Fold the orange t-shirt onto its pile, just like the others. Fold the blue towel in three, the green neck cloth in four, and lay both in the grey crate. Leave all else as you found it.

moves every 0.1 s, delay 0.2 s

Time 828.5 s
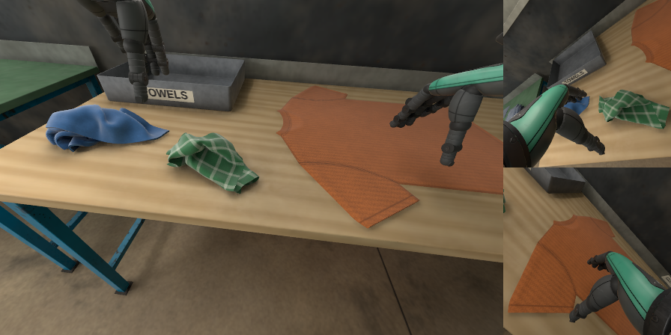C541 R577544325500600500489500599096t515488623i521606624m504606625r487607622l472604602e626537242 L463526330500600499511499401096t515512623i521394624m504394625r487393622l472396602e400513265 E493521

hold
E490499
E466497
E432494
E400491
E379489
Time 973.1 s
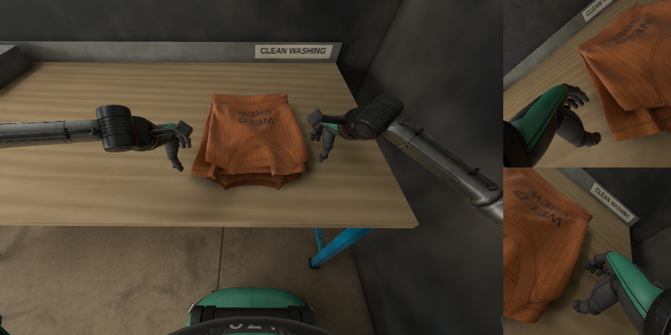C553 R548604347491600500501500600067t515506624i521588625m504588625r487588621l472590608e609571260 L453605339509600500498500400067t515494624i521412625m504412625r487412622l473411609e382526268 E500545

R492505500e497502505 L509504500e506499509
R491503500 L511503500e508497511
R490501500 L512501500
R490500500 L511501499
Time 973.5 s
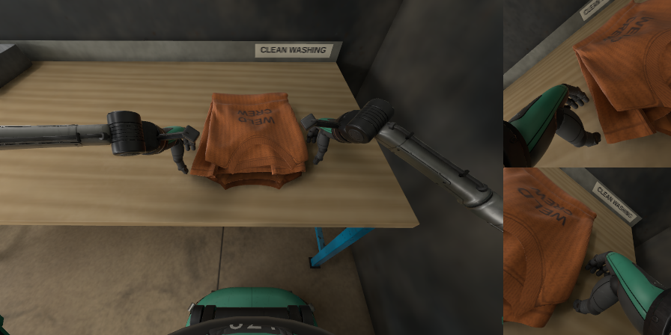C553 R545606347491600500501500600067t515506624i521588625m504588625r487588621l472590608e608572260 L456608339509600500498500400067t515494624i521412625m504412625r487412622l473411609e384527271 E500545

R491499500 L510500499
R491499500 L509499500
R491500500 L509499500
R492500500 L509500500
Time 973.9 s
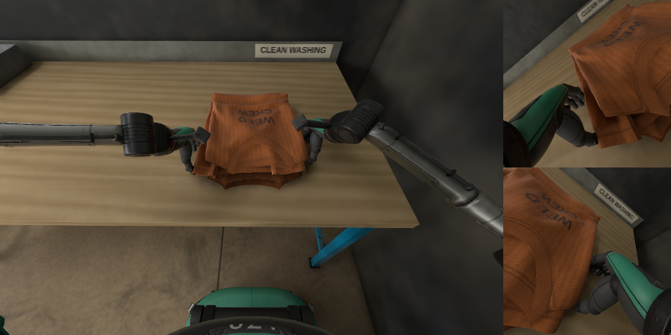C553 R541607347491600500501500600067t515506624i521588625m504588625r487588621l472590608e605573262 L460608339508600500498500400067t515494624i521412625m504412625r487412622l473411609e387526274 E500545

R493500500 L508500500
R493500499i501500500 L508500500500500500500i501499501
R493500499 L508500499
Rt503499501 L507500499
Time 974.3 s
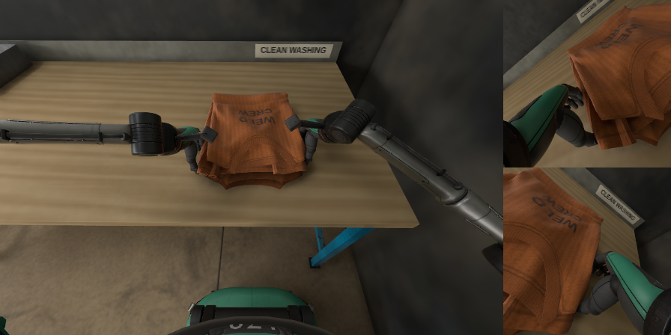C553 R538607347492600500501500600067t513506624i519588625m504588625r487588621l472590608e603575264 L463608339508600500500500400066t515494624i518413625m504412625r487412622l473411609e389527277 E500545

Li504498500
Rt505499501 Li505498500
Rt506499500i503500500
Ri504500500 L506499499i506498500
Rt504502500i503497500m500498500r500495500l500496501 Lt501501500i507499500
Rt503507500i502494500m500496499r500493500l500494501
R495500499r500494500l500494500 Li507499501
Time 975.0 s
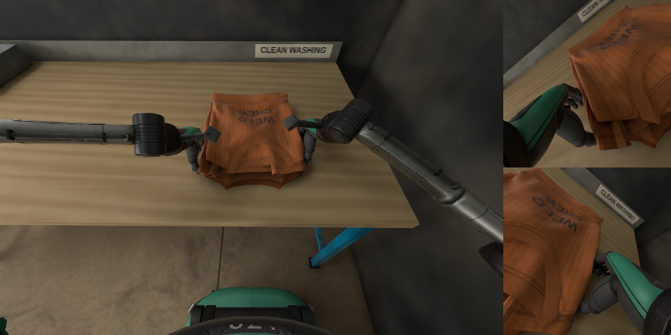C553 R538607347492600500501500600067t512506624i519588625m504588625r487588621l472590609e602575264 L464608339508600500501500400067t515494624i517412625m504412625r487412622l473411609e390527278 E500545

Rm500498500r500496500l500496500 Li508500501
Rt504504500r500497500l500498500
R498499499t504503501l500498500 L504499499i508500500
R506498499500499501500t504502500m500499500 L497498499i509500500
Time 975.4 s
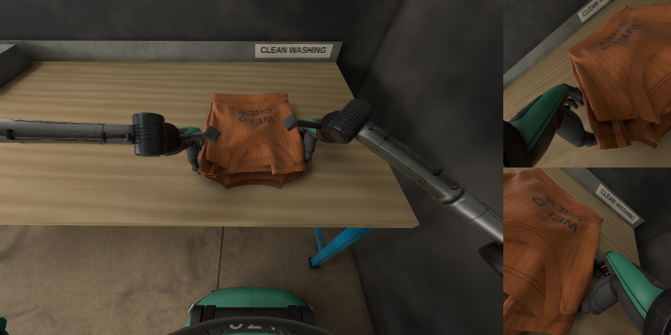C553 R538607347492600500502500600063t511508624i518587625m504584625r488580621l472582609e602575264 L464608339508600501501500400068t515494624i519411625m504412625r487412622l473411609e390527278 E500545

R513497499r500499500 L489496499i508500500
R516494499l500499500 L483493500
R517490499m500498500r500497500l500498500 L482490500i498500500
R514486499t500497500i500504500m500503500r500508500l500508500 L483486500i495500500e489493484
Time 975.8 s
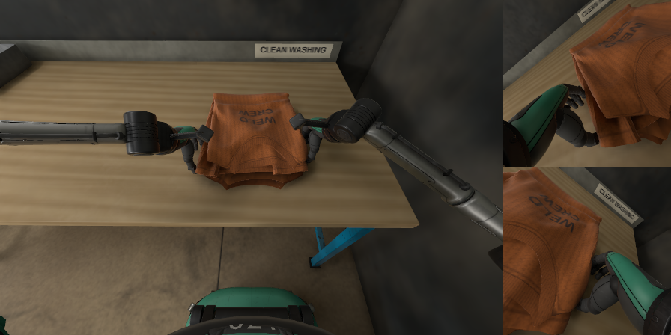C553 R541606347491600500501500600058t514510624i521582625m504584625r488579621l472581609e604574263 L460607339509600500499500400068t515495624i528412625m504412625r487412622l473411609e387527275 E500545

R512482500t500495500i500506500m500505500r500510500l501509500 L484481501i494500500e490491484
R508484500r500509500l501506500 L489483502
R503492500 L496492501
Rl500502500
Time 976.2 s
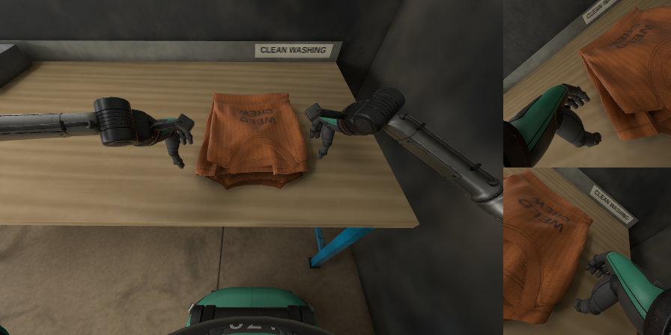C553 R547599347491600500501500600066t514506624i521587625m504588625r488587622l473589609e609570261 L453600340509600500499500400068t515495624i522411625m504412625r487412622l473411609e382524267 E500545

R500500500
R499498502 L501497503
R498493508 L503493509
R496488513500500499500 L505489515
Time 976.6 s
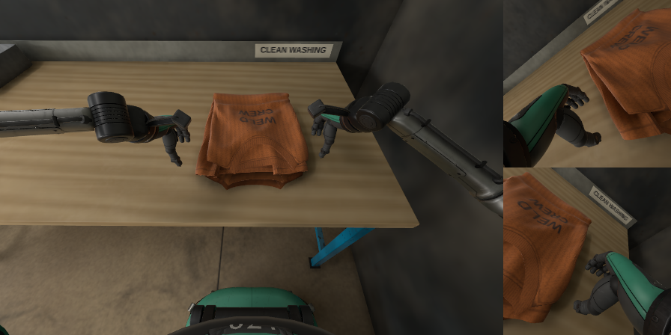C553 R547599347491600500501500600068t515505624i521588625m504588625r487588622l473589609e609570261 L453599340509600500499500400068t515495624i521412625m504412625r487412622l473411609e382524267 E500545

R495486516 L507487518500500501500
R493485519500500499500 L508486521
R492485521500500498500 L508486523500500501500
R491486522 L509487525500500501500
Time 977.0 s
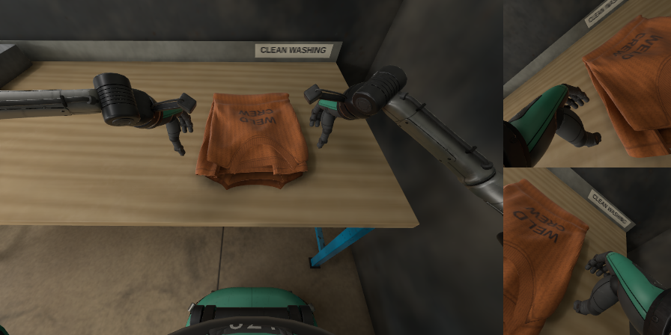C553 R545593354492600500501500600068t515505624i521588625m504588625r487588622l473589609e604569269 L456594348508600500499500400068t515495624i521412625m504412625r487412622l473411609e386521273 E500545

R490489524 L511488527500500501500e519489519
R489492526501500498500 L512492529500500502500
R487496528 L514495531
R484499529500500498500 L515499533500499501500
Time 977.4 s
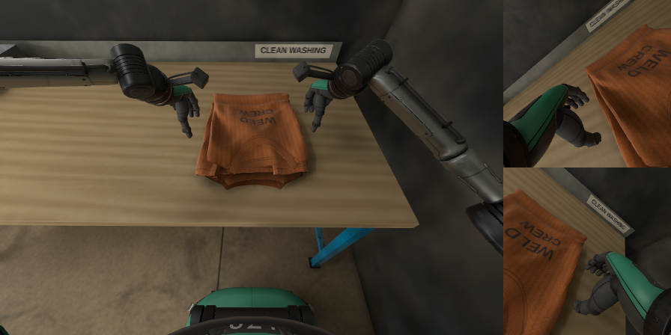C553 R542588363494600500501500600068t515505624i521588625m504588625r487588622l473589609e598568276 L460590358506600499499500400068t515495624i521412625m504412625r487412622l473411609e392519279 E500545

R480500532500500498500 L517500537501499501500
R478499533501500498500 L519500539501500502500
R478499532 L520499538e536504522
R480499530501501499500 L518499535501500501500e536503519
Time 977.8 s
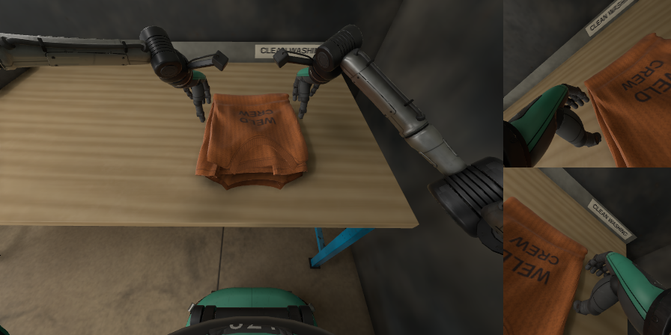C553 R534588377497600499501501600068t515505624i521588625m504588625r487588622l473589609e586565286 L467589373504600499499499400068t515495624i521412625m504412625r487412622l473411609e404518289 E500545

R483500526501501498500 L515500531501500502500e533506515
R487499521502500498500 L511500525
R493500515 L507500519
R497505511501500499500 L503503513501499501500
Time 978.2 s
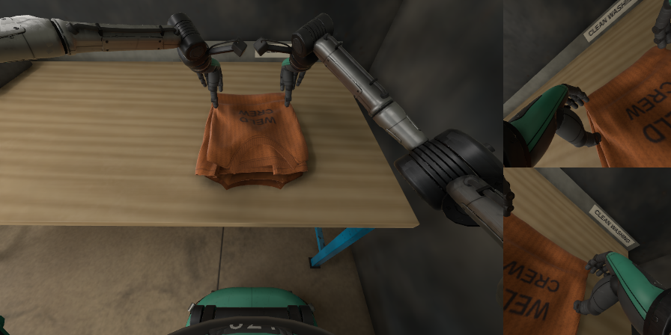C553 R526588389499600499501501600068t515505624i521588625m504588625r487588622l473589609e572560294 L474589388501600499499499400068t515495624i521412625m504412625r487412622l473411609e419520297 E500545

R499513508 L501512508
R499519505 L500519505
R500522503 L500522504
R500517501 L500518502
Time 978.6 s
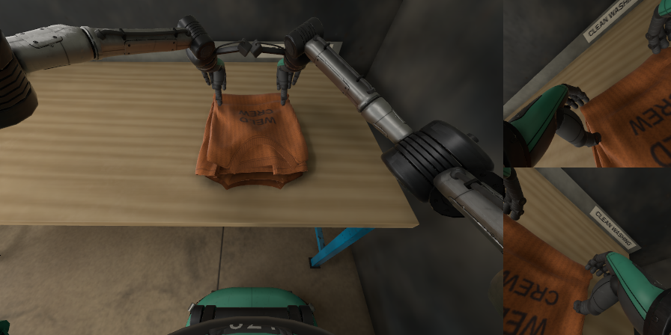C553 R525593394500600500501500600068t515505624i521588625m504588625r487588622l473589609e566558296 L475594393500600499499499400068t515495624i521412625m504412625r487412622l473411609e427526300 E500545

R500508500 L500510500
hold
hold
hold
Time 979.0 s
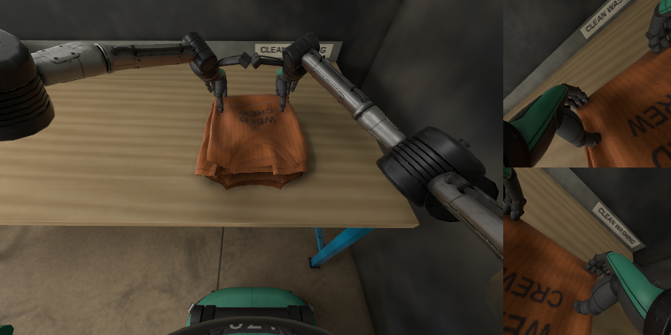C553 R525597394500600500501500600068t515505624i521588625m504588625r487588622l473589609e565560296 L475599394500600500499500400068t515495624i521412625m504412625r487412622l473411609e428529301 E500545

R500501500
R500502500 L500501500
hold
R500501499 L500502499
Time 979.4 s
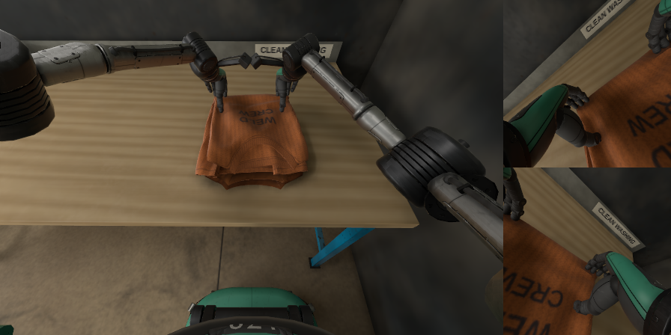C553 R525598394500600500501500600068t515505624i521588625m504588625r487589622l473589609e565560296 L475599394500600500499500400068t515495624i521412625m504412625r487412622l473411609e428529301 E500545

R500501499 L500502500
R501502500 L500502500
Ri500500501m499500501 L500502500
R500501500
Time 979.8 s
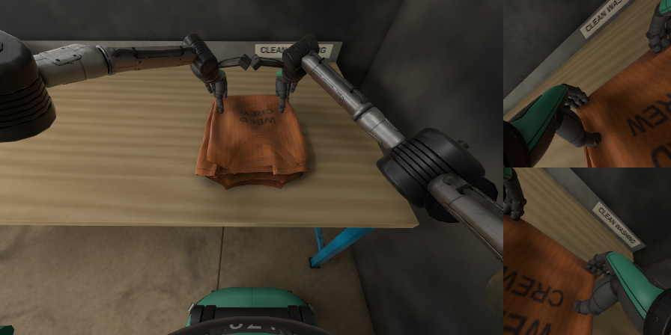C553 R525598394500600500501500600068t515505624i521588625m504588625r488589622l473589609e565560296 L475600394500600500499500400068t515495624i521412625m504412625r487412622l473411609e428529301 E500545

R499501500
R500502500 L500501500
R500502500 L500502500
Li499501500
Ri500500499
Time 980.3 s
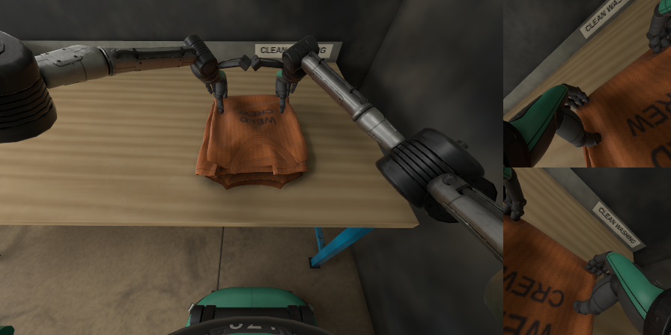C553 R525599395500600500501500600068t515505624i521588626m503588626r487589622l473589609e565560296 L475600394500600500499500400068t515495624i521412625m504412625r487412622l473411609e429529301 E500545

R500502500m501499499 Lm501500501
L500502500t499500500
hold
hold
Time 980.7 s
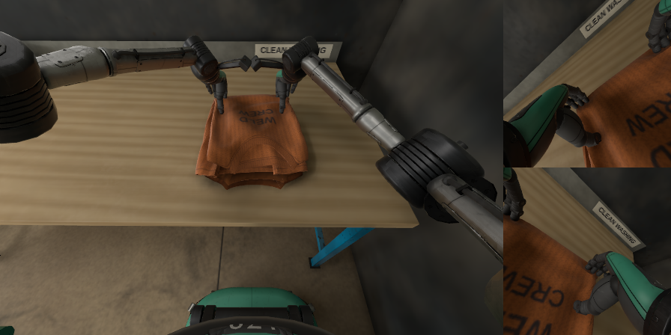C553 R525599395500600501501499600068t515505624i521588625m504588625r488589622l473589609e565560296 L475601394500600500499500400068t515495624i521412625m504412625r488412622l473411609e429530301 E500545

Lm499499500
Rt501501501 Lt500499500
Rm500500501
Ri501500501 Li501500500
R500497500 L499496500
R499487499 L499486499
R499478498 L500476498m500500499
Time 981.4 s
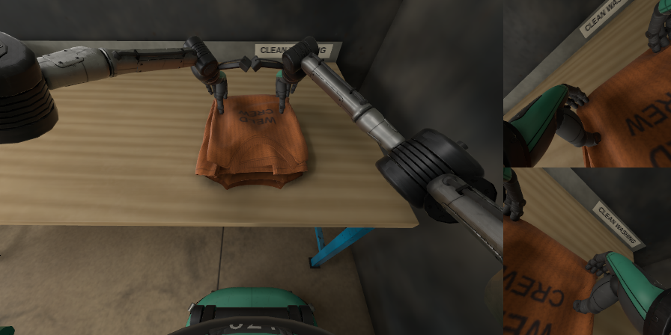C553 R525599395500600501501499600068t515505625i521588625m504588625r488589622l473589609e565560296 L475601394500600500499500400067t515494624i521412625m504412626r488412622l473411609e429530301 E500545

R500473496i499500500 L500471496
R502472493 L498471494
R504473491 L496472491
R508475488 L491473488e483482492
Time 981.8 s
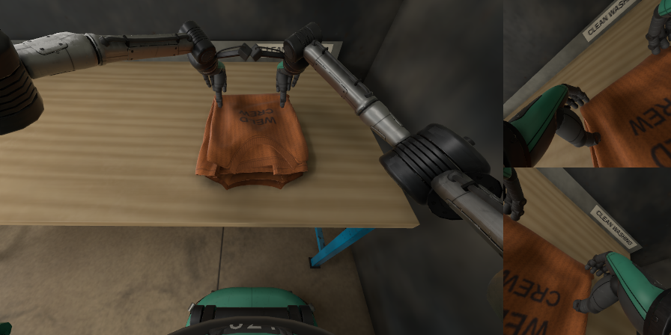C553 R525591393500600500501500600067t515506625i522588626m504588626r488589622l473589609e566558296 L475592393500600500500500400067t515494624i522412625m504412625r488412622l473411609e426526300 E500545

R512475484 L486473484e478480489
R517476479499500500500 L481474479499501500500
R521478475 L476476475
R525480472 L472478473
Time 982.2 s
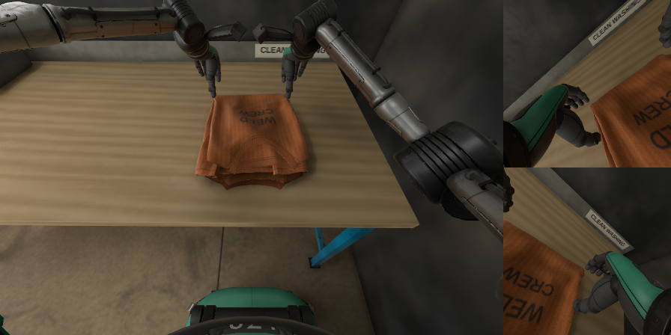C553 R529578387500600501501499600067t515506625i521588626m504588626r488589622l473589609e575558294 L470579387500600500499500400067t515494624i522412625m504411625r488412622l473411609e415516295 E500545

R528483469 L469482470500500501500
R530487468e534502482 L467486469
R530491467 L466489469
R529494469498500501500 L467493470e469498469
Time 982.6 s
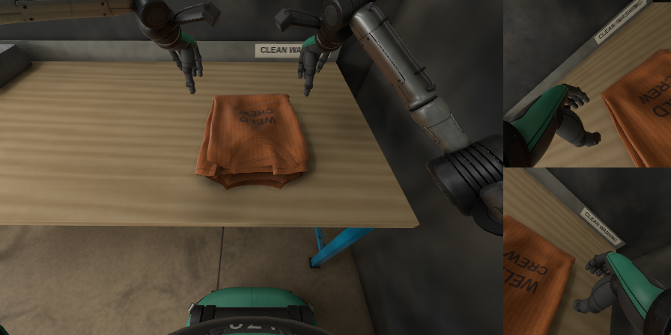C553 R538571376500600501501499600067t515506625i521588626m504588626r488589622l473589609e584559290 L460571376500600501499500400067t515494624i522412625m504411625r488412622l473411609e403513287 E500545

R527496472 L470497473
R520498479 L478498480
R510500490 L489500490
R503501498
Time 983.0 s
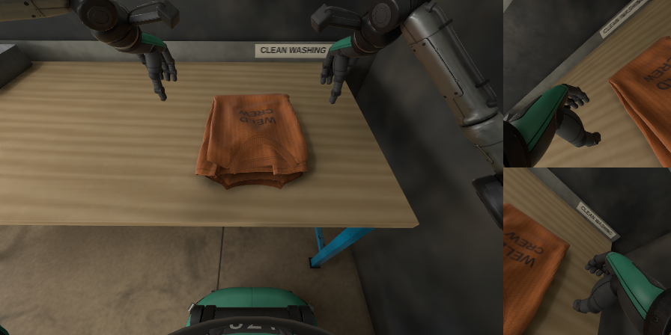C553 R551568363500600500501500600067t515506625i521588626m504588626r488589622l473589609e598561281 L446568364500600501499501400067t515494624i522412625m504411625r488412622l473411609e389513274 E500545

hold
hold
hold
hold
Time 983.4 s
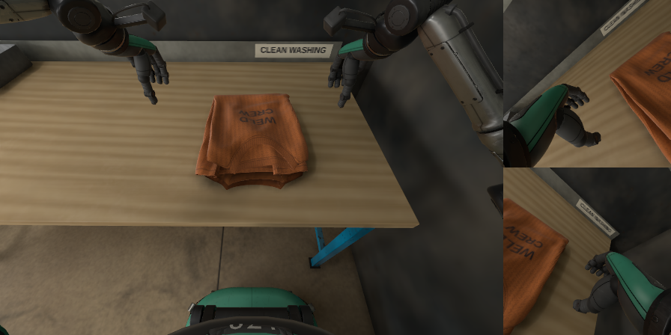C553 R553568360500600499501501600067t515506625i521588626m504588626r488589622l473589609e600561278 L443568361500600500499500400067t515494624i522412625m504411625r488412622l473411609e387514272 E500545

B500501500
B500504500
B500508500
B500511500
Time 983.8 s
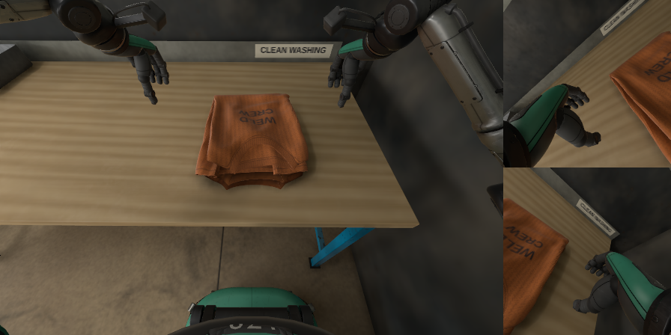C553 R553568360500600499501501600067t515506625i521588626m504588626r488589622l473589609e600561279 L443568361500600500499500400067t515494624i522412625m504411625r488412622l473411609e387514272 E500545

B500514500
B500518500
B500521500
B500523500
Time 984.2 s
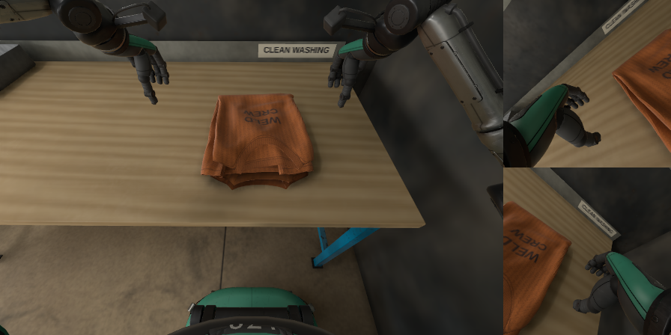C553 R553568360500600499501501600067t515506625i521588626m504588626r488589622l473589609e600561279 L443568361500600500499500400067t515494624i522412625m504411625r488412622l473411609e387514272 E500545

B500527500
B500530500
B500533500
B500536500
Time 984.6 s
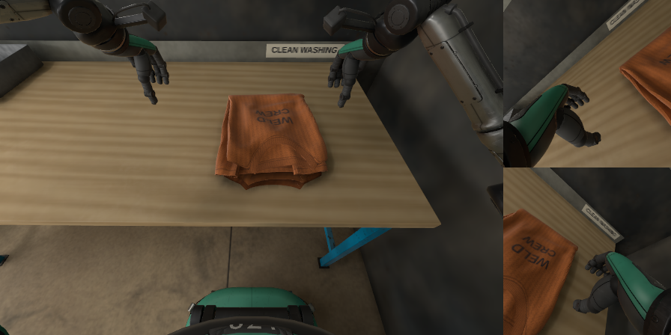C553 R553568360500600499501501600067t515506625i521588626m504588626r488589622l473589609e598561279 L443568361499600500499500400067t515494624i522412625m504411625r488412622l473411609e385514272 E500545

B500539500
B500541500
B500544500
B500546499
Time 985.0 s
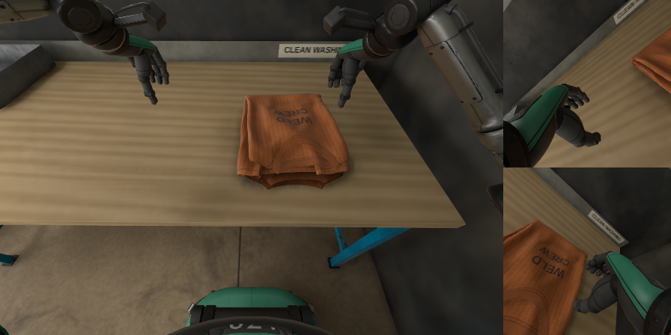C553 R553568360500600499501501600067t515506625i521588626m504588626r488589622l473589609e600561279 L443568361500600500499500400067t515494624i522412625m504411625r488412622l473411609e387514272 E500545

B500549499
B500551500
B500553500
B500556500
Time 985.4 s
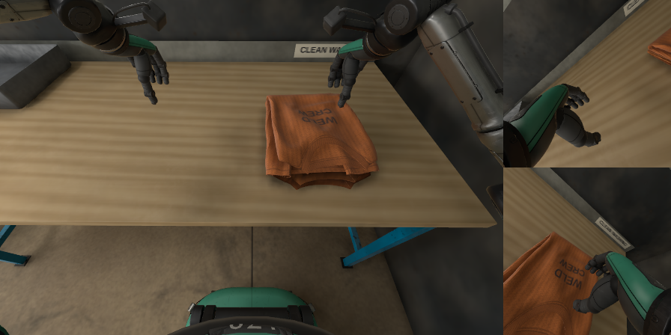C553 R553568360500600499501501600067t515506625i521588626m504588626r488589622l473589609e600561279 L443568361500600500499500400067t515494624i522412625m504411625r488412622l473411609e387514272 E500545

B500558500
B500559500
B500560500
B500562500
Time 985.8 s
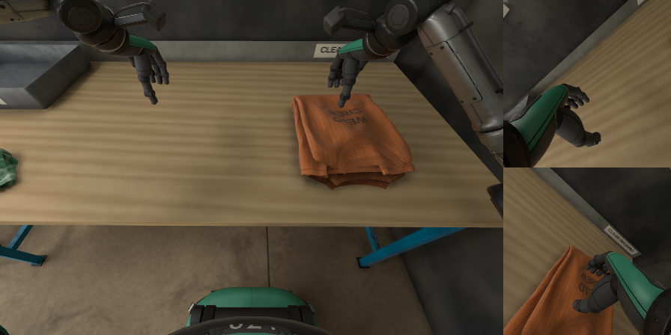C553 R553568360500600499501501600067t515506625i521588626m504588626r488589622l473589609e600561279 L443568361500600500499500400067t515494624i522412625m504411625r488412622l473411609e387514272 E500545

B500564500
B500565500
B500566500
B500567500
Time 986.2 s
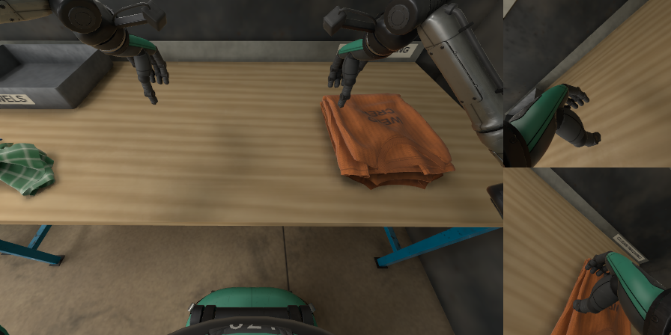C553 R553568360500600499501501600067t515506625i521588626m504588626r488589622l473589609e596561279 L443568361500600500499500400067t515494624i522412625m504411625r488412622l473411609e383514272 E500545

B500567499
B500568500
B500569500
B500569500
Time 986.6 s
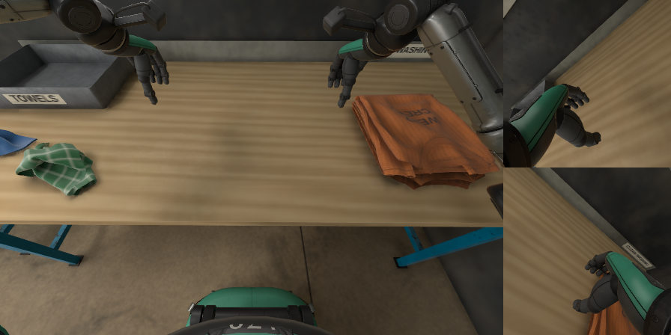C553 R553568360500600499501501600067t515506625i521588626m504588626r488589622l473589609e600561279 L443568361500600500499500400067t515494624i522412625m504411625r488412622l473411609e387514272 E500545

B500569500
B500569500
B500568499
B500568500
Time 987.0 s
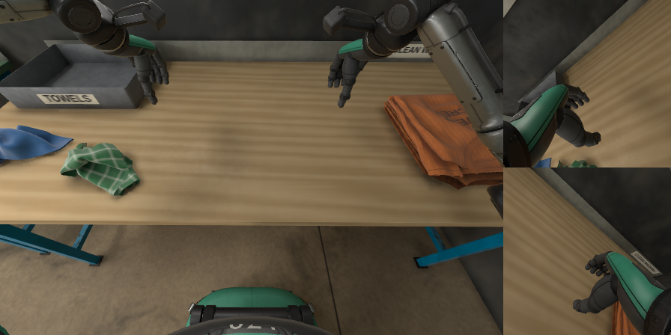C553 R553568360500600499501501600067t515506625i521588626m504588626r488589622l473589609e600561279 L443568361500600500499500400067t515494624i522412625m504411625r488412622l473411609e387514272 E500545

B500568500
B500567500
B500566500
B500565500
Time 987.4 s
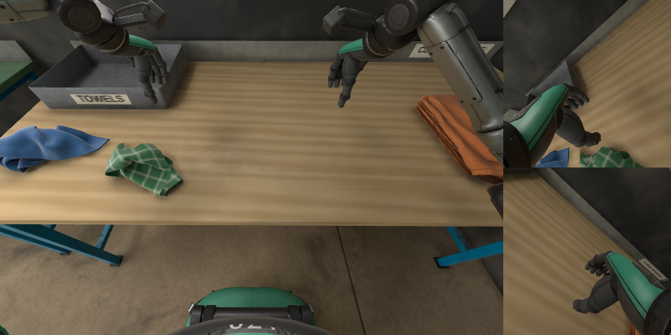C553 R553568360500600499501501600067t515506625i521588626m504588626r488589622l473589609e597561279 L443568361500600500499500400067t515494624i522412625m504411625r488412622l473411609e384514272 E500545

B500564500
B500562500
B500561499
B500559499
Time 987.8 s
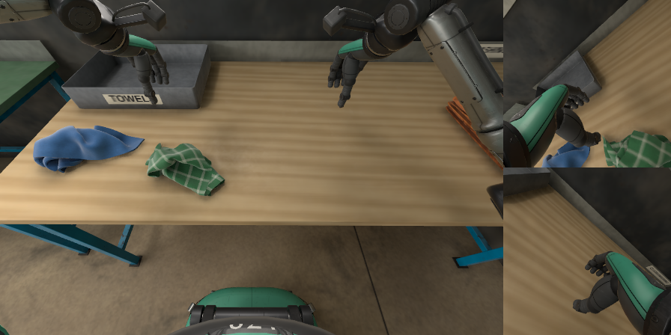C553 R553568360500600499501501600067t515506625i521588626m504588626r488589622l473589609e600561279 L443568361500600500499500400067t515494624i522412625m504411625r488412622l473411609e387514272 E500545

B500558500
B500556500
B500554500
B500551500
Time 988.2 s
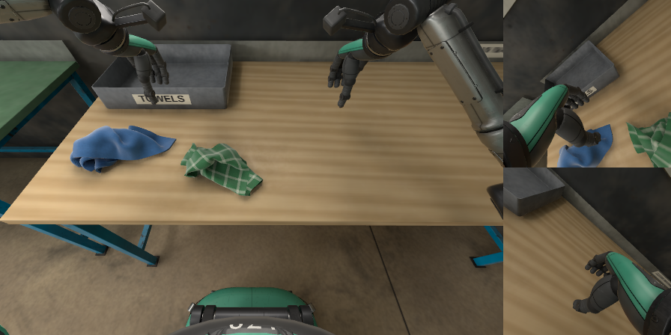C553 R553568360500600499501501600067t515506625i521588626m504588626r488589622l473589609e600561279 L443568361500600500499500400067t515494624i522412625m504411625r488412622l473411609e387514272 E500545

B500549500
B500547500
B500545500
B500542500
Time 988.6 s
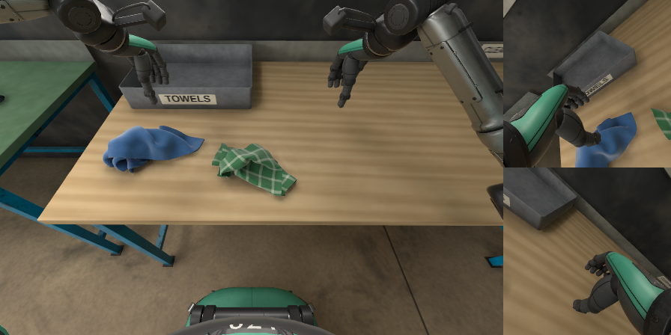C553 R553568360500600499501501600067t515506625i521588626m504588626r488589622l473589609e600561279 L443568361500600500499500400067t515494624i522412625m504411625r488412622l473411609e387514272 E500545

B500539500
B500537500
B500534500
B500530500
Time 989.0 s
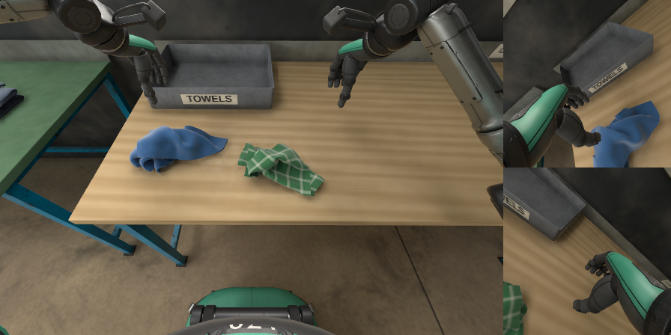C553 R553568360500600499501501600067t515506625i521588626m504588626r488589622l473589609e601561279 L443568361500600500499500400067t515494624i522412625m504411625r488412622l473411609e388514272 E500545

B500527500
B500525500
B500522500
B500518500
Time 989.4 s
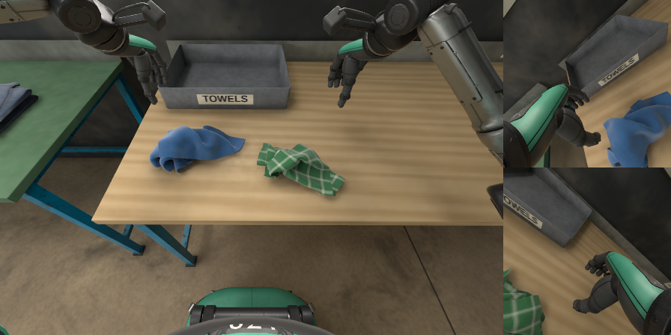C553 R553568360500600499501501600067t515506625i521588626m504588626r488589622l473589609e601561279 L443568361500600500499500400067t515494624i522412625m504411625r488412622l473411609e388514272 E500545

B500515500
B500512500
B500508500
B500505500
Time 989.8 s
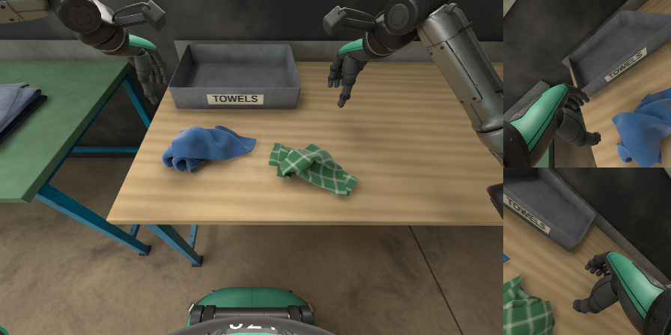C553 R553568360500600499501501600067t515506625i521588626m504588626r488589622l473589609e600561279 L443568361500600500499500400067t515494624i522412625m504411625r488412622l473411609e387514272 E500545

hold
hold
hold
R500496499 L501496499e497506499
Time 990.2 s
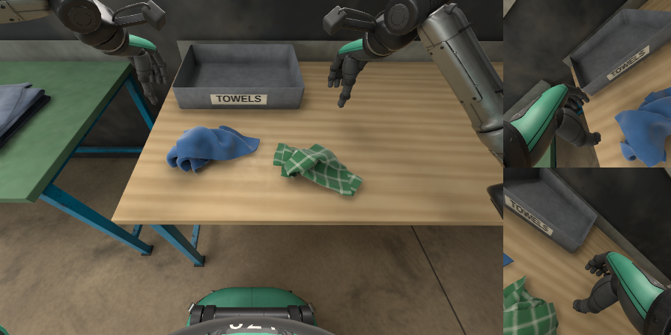C553 R553568360500600499501501600067t515506625i521588626m504588626r488589622l473589609e600561279 L443568361500600500499500400067t515494624i522412625m504411625r488412622l473411609e387514272 E500545

R500487499e494495499 L500488499e497513501
R499478499501500500500e490490498 L499479499501500500500e498512500
R500474499e489484498 L499473499e500508500
R500475499e490482498 L499474499e503505501
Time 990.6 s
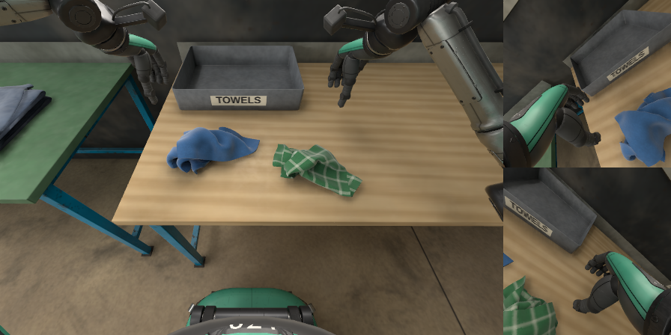C553 R553567361500600499501501600067t515506625i521588626m504588626r488589622l473589609e599561279 L443567362500600500499500400067t515494624i522412625m504411625r488412622l473411609e386518272 E500545

R500478500e491482498 L500478500e504502501
R500482500e492484497 L501482501e505501501
R500485500e491486496 L500486501499500500500e506503501
R500492500499500500500e492489495 L500492501e507507501
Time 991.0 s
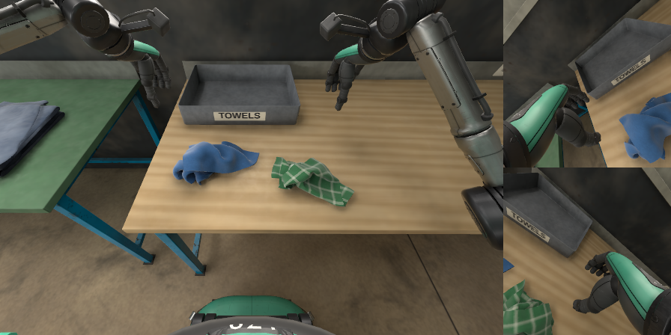C550 R553567365500600500501500600067t515506625i521588626m504588626r488589622l473589609e595565283 L443566366500600501499501400067t515494624i522412625m504411625r488412622l473411609e387531277 E500545

Re494497497 L500499500e505511501
R500502500 Le502510500
R500501501
hold
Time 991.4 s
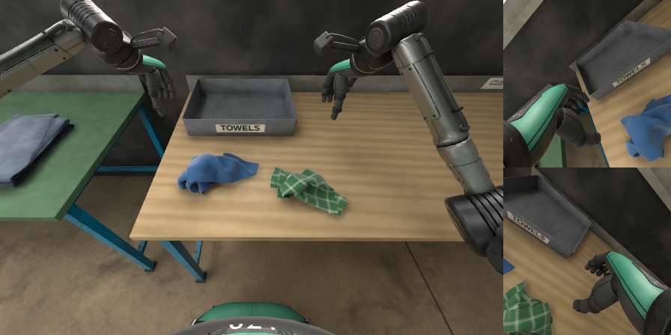C549 R553571368500600499501501600067t515506625i521588626m504588626r488589622l473589609e592568284 L443571369500600500499500400067t515494624i522412625m504411625r488412622l473411609e390542281 E500545

hold
R494502499500496500500t500502500i500497500m500495500r500495500l499497500 L500501494502500500500t500495500i499505500m500505501r500505500l499503500
R487506500501492500500t500508500i500492500m500489500r500489500l499491500 L500504488504501499500t500489500i499511500m500511501r500511500l499509500
R482509500501489500500t500509500i500490500m500488500r500488500l499491499 L500506484505502499500t500488500i500512500m500512500r500512500l500509500
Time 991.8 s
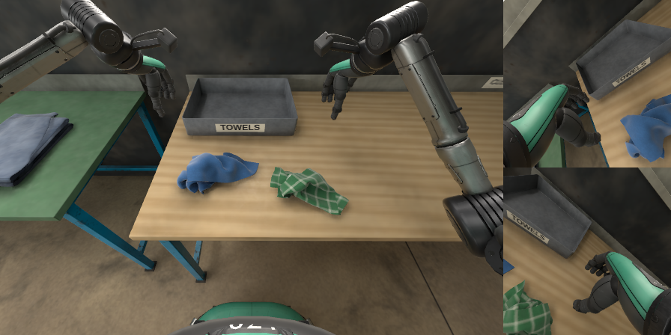C549 R553571368500600499500501600067t515506625i521588626m504588626r488588622l473589609e591569284 L443571369500600500499500400067t515494624i521412625m504412625r488412622l473411609e389543279 E500545

R481510500500488500500t500509499i500490499m500494499r500495500 L499508483505502500500t500489500i500511500m500512500r500511500l500506499
R480512501500486500500t500508499i500495499m500495499r500495500 L499509483506502500500t500497500i500502500m500501500r500506500l500505499
R479514501501485501500t499503500i500495500m500497500l500497500 L500510482506502499500t501485497i500508498m500504499r500504500l500505499
R477516501501484501500t499503500 L501511480507502499500t500499500i500502500m500503500l500501500
